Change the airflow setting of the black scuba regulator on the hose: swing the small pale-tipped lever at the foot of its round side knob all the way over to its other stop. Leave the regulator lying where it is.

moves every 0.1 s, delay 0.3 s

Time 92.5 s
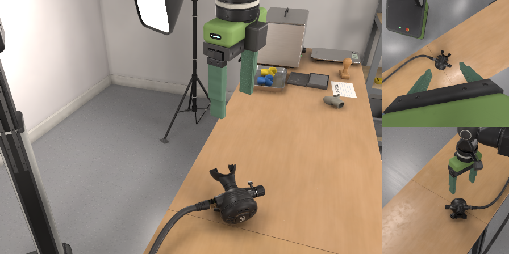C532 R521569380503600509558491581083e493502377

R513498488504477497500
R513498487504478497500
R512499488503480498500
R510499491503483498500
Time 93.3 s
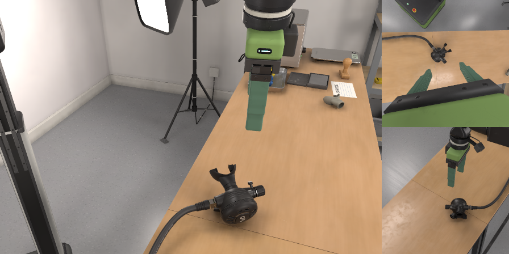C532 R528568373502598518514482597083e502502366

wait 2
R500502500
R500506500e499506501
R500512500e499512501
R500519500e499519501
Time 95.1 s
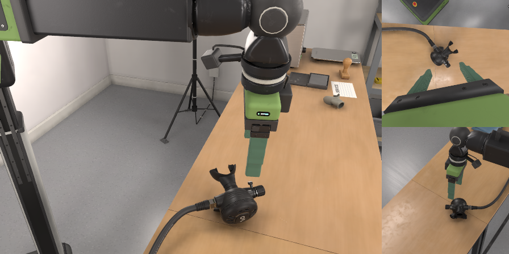C532 R529592372501598517510483598083e504525365

R500537500e499531501
R500536500e499531500
R500536500e499531500
R500534500e499531499
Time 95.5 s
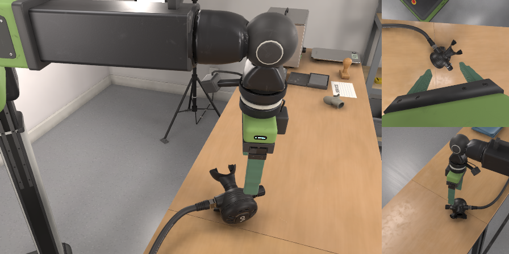C532 R529602372501598517510483598083e504535365

R500529500e499529498
R500521500e499522498
R500512500
hold
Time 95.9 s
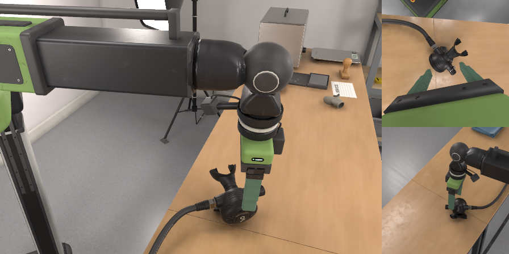C532 R529612372501598518510482598083e504545365

hold
hold
R501500496501504500471
R502500493502508501500
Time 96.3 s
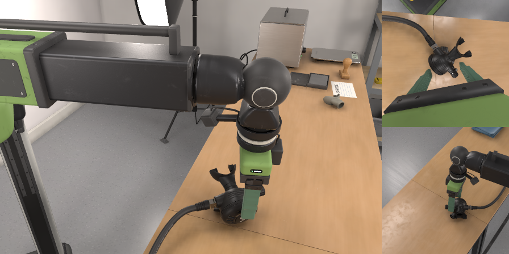C532 R529616372501598519510481598083e504550364

R502500493502509501500
R501500495502507501500
hold
hold
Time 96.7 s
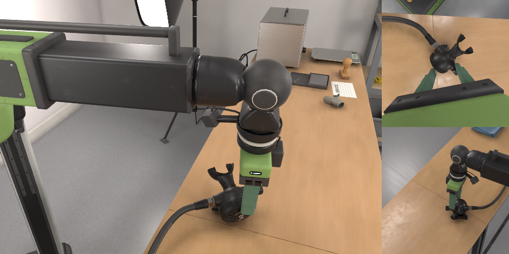C532 R529616371502598520515480597057e504550363

hold
hold
R500500500500501500516
hold
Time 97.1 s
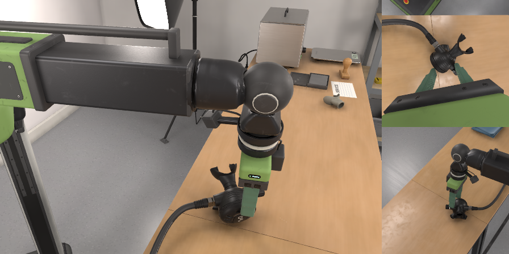C532 R529616370502598521519479596056e504550361

hold
hold
hold
hold
R500498500
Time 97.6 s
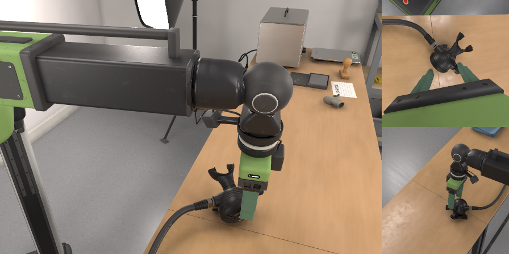C532 R529616370502598521520479596072e503550361

R500492500e501492500
R500483500e501483500
R500473500e501476499
R500466500e501472497
R500463499e500470497
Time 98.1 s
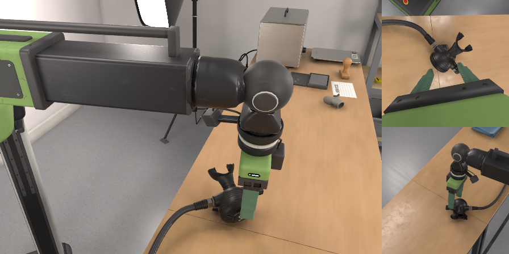C532 R529615370502598521520479596072e503550361

R500463499e500470498
R500464500e501470499
R500465500e501470500
R500468500e501470502
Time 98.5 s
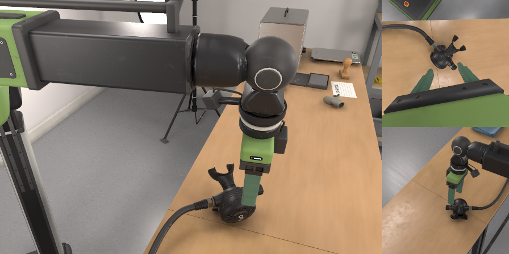C532 R529606370502598522520478596072e503541361

R500476500e501475503
hold
hold
hold
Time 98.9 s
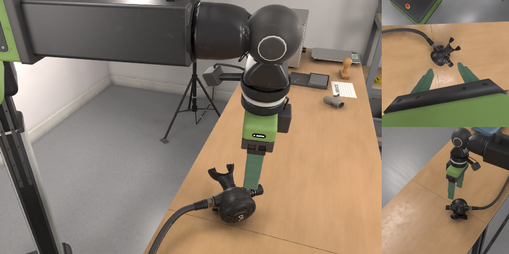C532 R529596370502598521520479596072e503531361

hold
hold
hold
hold
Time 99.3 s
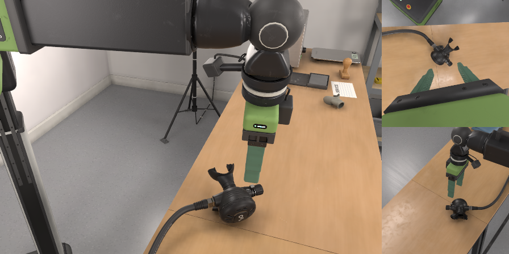C532 R529593370502598521520479596072e503528361

hold
hold
hold
hold
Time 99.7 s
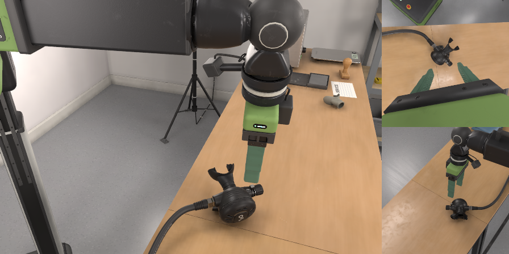C532 R529593370502598521520479596072e503528361

hold
hold
hold
hold
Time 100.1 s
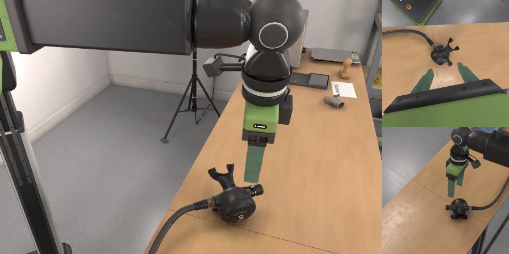C532 R529593370502598521520479596072e503528361

done
